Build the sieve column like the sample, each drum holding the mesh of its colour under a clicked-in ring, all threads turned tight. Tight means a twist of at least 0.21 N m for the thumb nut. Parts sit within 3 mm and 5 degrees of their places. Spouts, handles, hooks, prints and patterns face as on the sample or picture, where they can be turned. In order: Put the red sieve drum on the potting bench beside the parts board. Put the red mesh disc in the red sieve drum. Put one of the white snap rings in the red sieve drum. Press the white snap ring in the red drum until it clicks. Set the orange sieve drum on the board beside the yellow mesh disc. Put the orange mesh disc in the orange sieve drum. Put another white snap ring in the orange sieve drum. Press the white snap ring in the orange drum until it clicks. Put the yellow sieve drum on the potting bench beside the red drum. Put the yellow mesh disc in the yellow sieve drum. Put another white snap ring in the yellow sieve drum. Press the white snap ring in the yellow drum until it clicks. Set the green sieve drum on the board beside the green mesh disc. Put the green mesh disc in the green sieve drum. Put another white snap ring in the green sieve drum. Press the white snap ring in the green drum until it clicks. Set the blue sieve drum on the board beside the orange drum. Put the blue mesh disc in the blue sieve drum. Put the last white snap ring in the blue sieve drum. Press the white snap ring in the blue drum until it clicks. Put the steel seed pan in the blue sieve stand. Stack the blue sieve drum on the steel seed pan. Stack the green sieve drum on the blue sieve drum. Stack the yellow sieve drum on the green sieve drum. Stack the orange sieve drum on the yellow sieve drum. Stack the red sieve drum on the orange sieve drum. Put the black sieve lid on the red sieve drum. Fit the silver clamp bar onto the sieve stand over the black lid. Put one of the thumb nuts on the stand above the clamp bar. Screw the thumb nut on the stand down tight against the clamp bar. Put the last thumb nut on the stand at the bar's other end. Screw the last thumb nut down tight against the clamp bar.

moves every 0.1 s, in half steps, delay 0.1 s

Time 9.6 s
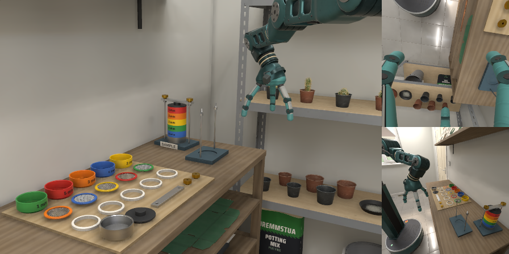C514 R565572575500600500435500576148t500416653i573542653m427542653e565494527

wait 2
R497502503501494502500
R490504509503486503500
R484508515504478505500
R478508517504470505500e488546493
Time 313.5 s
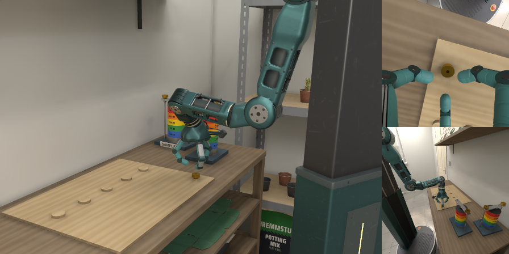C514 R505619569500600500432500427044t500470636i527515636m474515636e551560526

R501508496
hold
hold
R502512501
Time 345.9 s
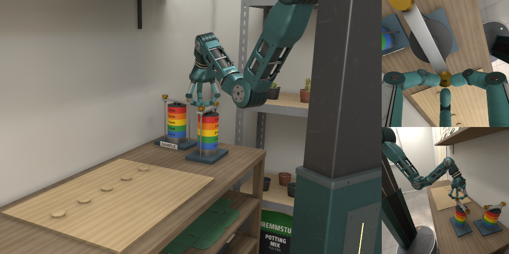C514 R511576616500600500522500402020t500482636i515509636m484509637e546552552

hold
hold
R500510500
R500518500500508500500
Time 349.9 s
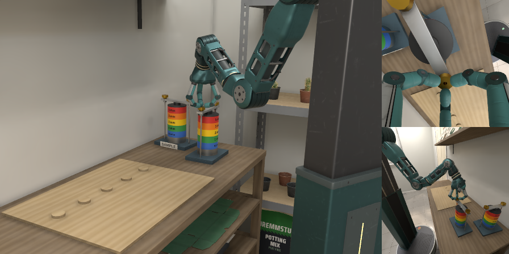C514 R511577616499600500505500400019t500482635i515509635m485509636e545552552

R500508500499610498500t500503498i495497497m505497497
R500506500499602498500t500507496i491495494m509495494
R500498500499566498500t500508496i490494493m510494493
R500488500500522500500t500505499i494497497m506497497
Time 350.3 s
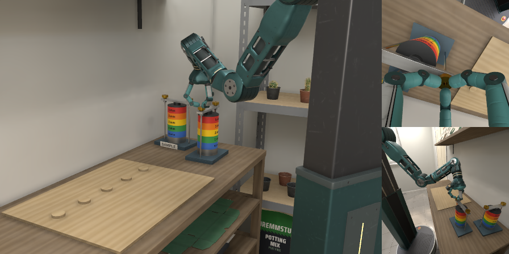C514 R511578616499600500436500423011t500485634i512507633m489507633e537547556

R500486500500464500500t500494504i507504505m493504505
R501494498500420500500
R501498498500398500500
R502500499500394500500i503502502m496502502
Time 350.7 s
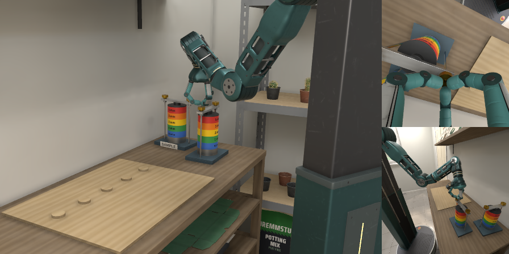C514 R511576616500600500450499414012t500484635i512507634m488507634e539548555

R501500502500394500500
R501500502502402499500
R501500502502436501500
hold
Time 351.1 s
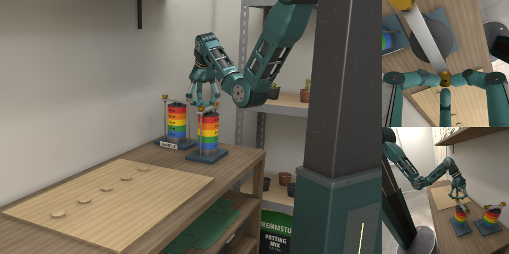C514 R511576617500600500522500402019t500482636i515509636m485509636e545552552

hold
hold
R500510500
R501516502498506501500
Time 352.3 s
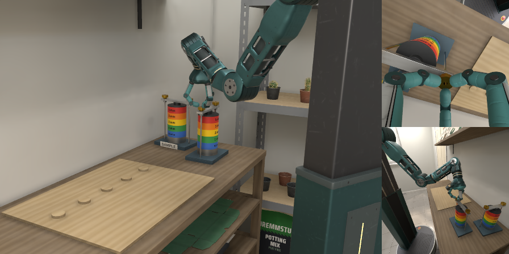C514 R511577616499600500435499424018t500483636i515509636m485509636e537547556

R501492502500464500500
R500494500500420500500i500500499
R501498498500398500500t500501499m500500499
R501498498500394500500t500501499
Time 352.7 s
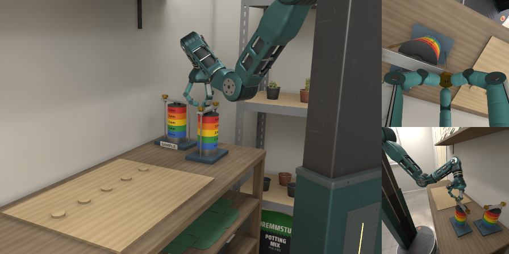C514 R511576617500600499450499414021t500481637i516509637m484509637e539548555

R502500499500394500500
R501502502501402502500
R501510502501436502500
R500516500500482500500
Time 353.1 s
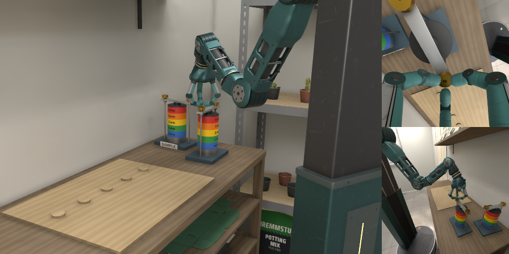C514 R511576617500600500522500402019t500482637i516509636m485509636e546552552

R499514498500538500500
R499510498500582500500
R499508498498604501500i500500501m500500501
R499508498498610499500t500499501
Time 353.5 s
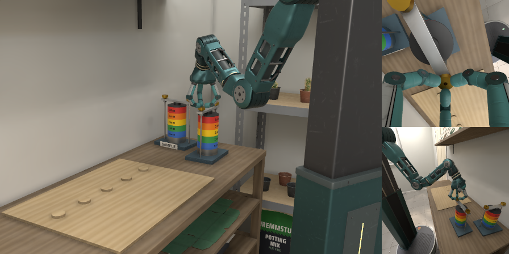C514 R511577617499600500505500400019t500483636i515509636m485509636e545552552

R498508501498610499500
R498506501499602498500t500499502
R498498501501566498500i500500502m500500502
R499492502499520498500
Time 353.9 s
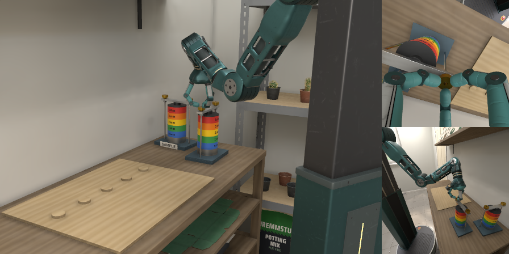C514 R511577616499600500436499423019t500483636i515509636m485509636e538547556

R499492502499466498500m500500501
R500494500500422500500i500500499m500500499
R503498497500400500500t500500499
R503498497500394500500
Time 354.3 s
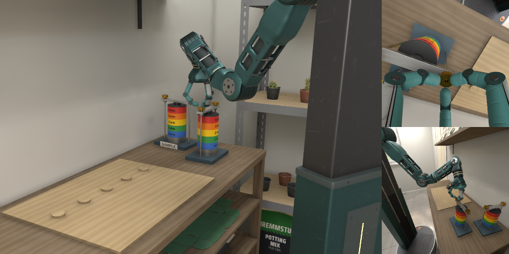C514 R511576617500600499450499414019t500482637i516509637m485509637e538548555

R502500499500394500500
R501502502501400502500
R501510502501436502500
R500516500501482502500
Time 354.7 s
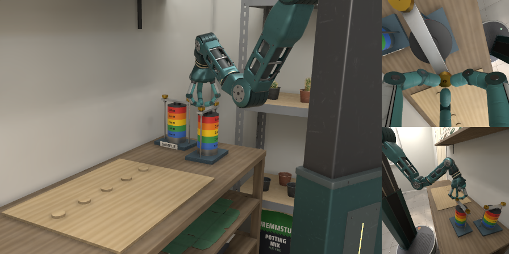C514 R511576617500600499522499402019t500482636i516509636m485509636e546552552

R499512498500540500500
R499510498499582498500
R499508498499604498500t500500501i500500501
R500508500498608499500
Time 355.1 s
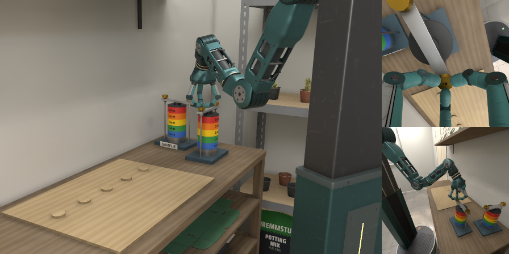C514 R511577617500600500505500400019t500482636i515509636m485509636e545552552

R498508501498610499500m499500501
R498506501499604498500t500500502m499500502
R498498501501568498500t500499502i500500502
R498492501499520498500t500499502
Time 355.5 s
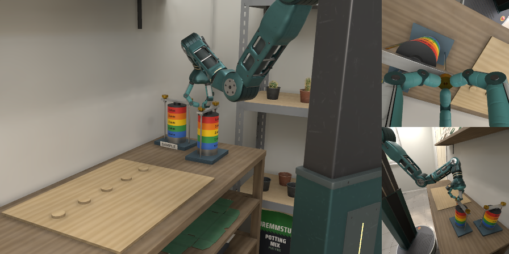C514 R511577616499600500436499424018t500483636i515509636m485509636e537547556

R500492500500464500500
R502494499500420500500i500500499
R504498499500400500500t500500499m500500499
R502498499500394500500
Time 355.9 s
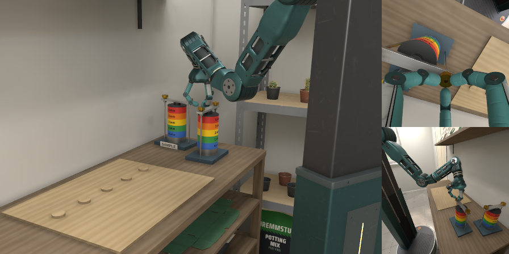C514 R511576617500600499450499413020t500482637i515509637m484509637e539548555

R502500499501394502500
R501500502502400501500
R499500502502436501500
hold
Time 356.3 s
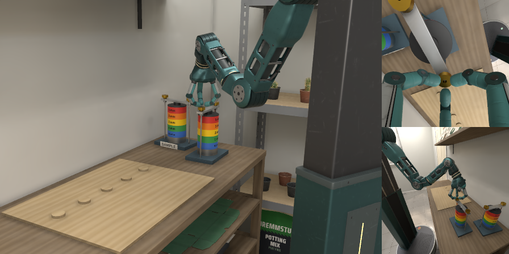C514 R511576617500600500528500404019t500482636i515509636m484509636e547552552

hold
hold
hold
R501510498
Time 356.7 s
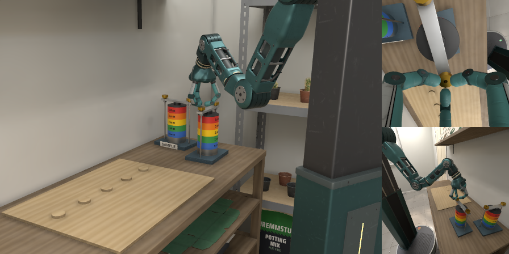C514 R511576617500600500532500405019t500482636i515509636m484509636e547552552

R501518498499508498500
R499514498498542499500
R499510498498580499500
R500508500499602498500
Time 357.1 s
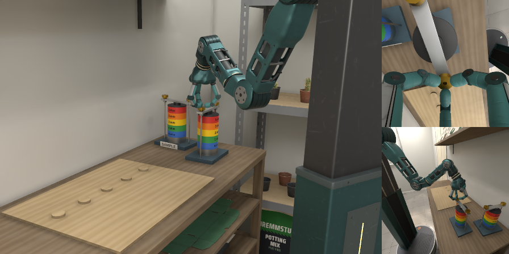C514 R511577616500600500514500401019t500482635i515509636m485509636e545552552

R500508500499608498500m500500501
R498508501499610498500t500499502i501500502
R500506500499602498500m500500502
R501498502499566498500
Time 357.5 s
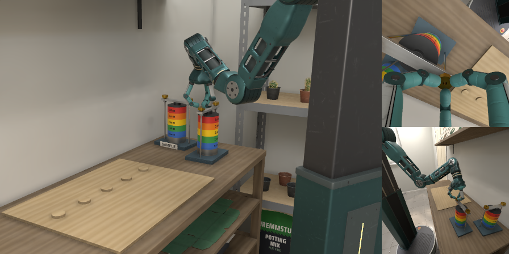C514 R511577616500600500449500414018t500483635i515509636m485509636e539548555

R501492502499518498500t500499502
R500492500500462500500
R499494498500420500500t500500499
R501498498500398500500i500500499m500500499
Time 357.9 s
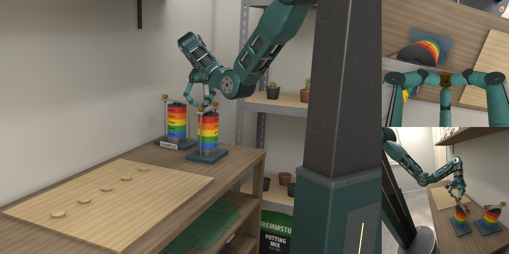C514 R511576617500600500436500423020t500482637i516509637m485509637e537547556

R502498499500394500500
R502500501501394502500
R501502502501402502500
R501510502500438500500
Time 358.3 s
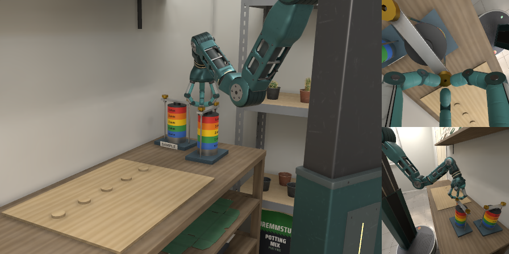C514 R511576616500600500505500400019t500482636i515509636m485509637e544551552

R500516500500482500500
R501514498500538500500
R499510498500582500500
R499508498498604499500t500500501
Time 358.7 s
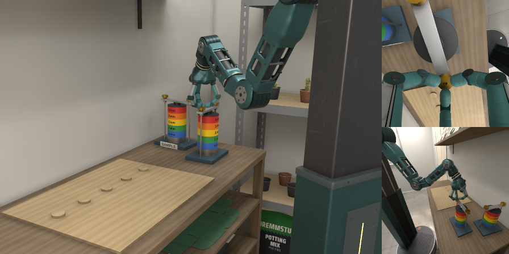C514 R511577617500600500522500402019t500482636i515509636m485509636e546552551

R500508500498610499500
R498508501499610498500t500500502i501500502m499501502
R500506500499602498500
R500498500499568498500
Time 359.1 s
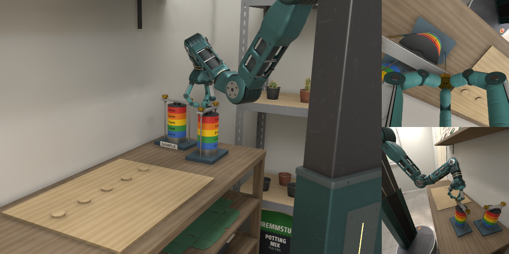C514 R511577616499600500450499413018t500483635i515509636m485509635e539548555

R500492500499522498500t500499502
R498492501500464500500
R500494500500420500500t500499500
R503498497500398500500t500500499i500500499m500500499
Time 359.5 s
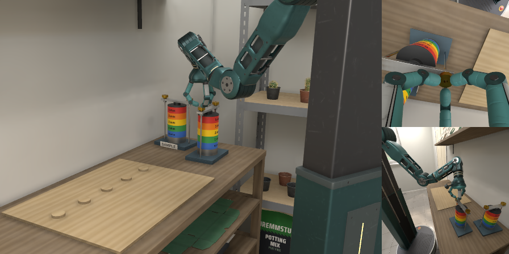C514 R511576617500600499435499424020t500482638i516509637m484509637e537546556

R504498499500394500500
R502500499501394502500
R501502502501402502500
R499510502502438501500
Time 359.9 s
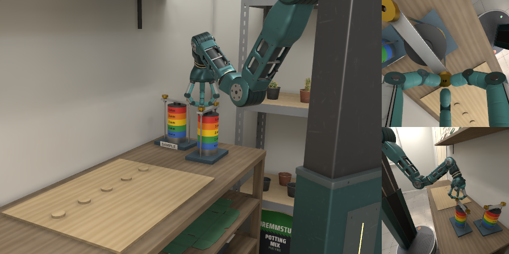C514 R511576616500600499505499400019t500482637i515509636m484509636e544551552

R500516500500482500500
R501514498500538500500
R501510498498582501500
R499508498498604499500m500500501
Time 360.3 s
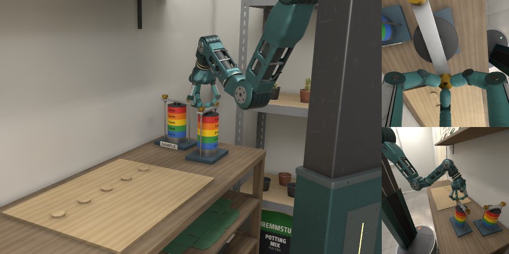C514 R511577617500600500522500402019t500483636i515509636m485509636e546552551

R499508498498608499500
R499508498499608498500i501500501
R499506498499602498500t500499502i501500502
R499498498499568498500
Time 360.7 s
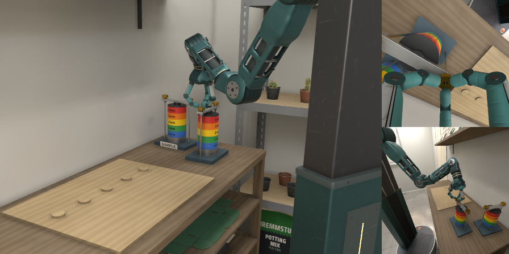C514 R511577617499600500450499413018t500483635i515509636m485509636e539548554

R500492500499522498500m499500502
R500492500499464498500m500500501
R500494500500420500500
R501498498500400500500t500500499i500500499m500500499
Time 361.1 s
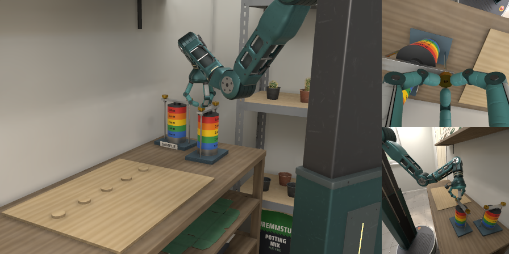C514 R511576617500600499436499423020t500482637i516509637m484509637e537546556

R504498499500394500500
R502500499500394500500
R501500502501402502500
R499500502501436502500
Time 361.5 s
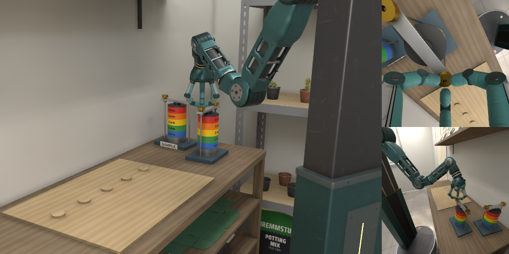C514 R511576616501600499514499401020t500482636i516509636m484509636e546552552

hold
hold
R501500498500500500500
hold
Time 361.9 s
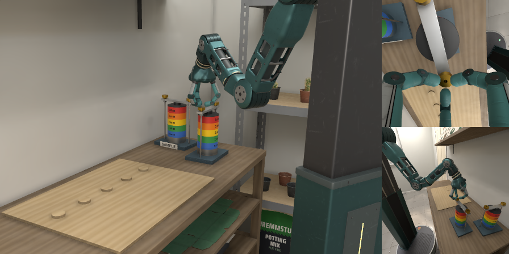C514 R511576617500600500532500405020t500482636i516509636m484509636e547552552

hold
R500508500
R500516500500508500500
R502514499500544500500
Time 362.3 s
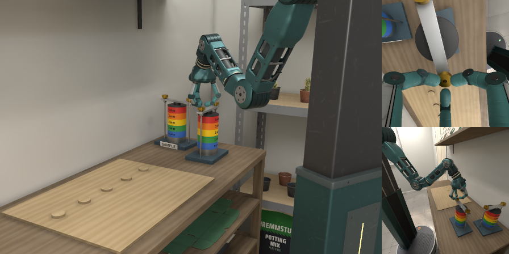C514 R511576616500600500533500405020t500482636i516509636m484509636e547552552

R502510499500582500500t500500501
R500508500499602498500
R500508500499606498500m500500501
R500508500499608498500i501500501
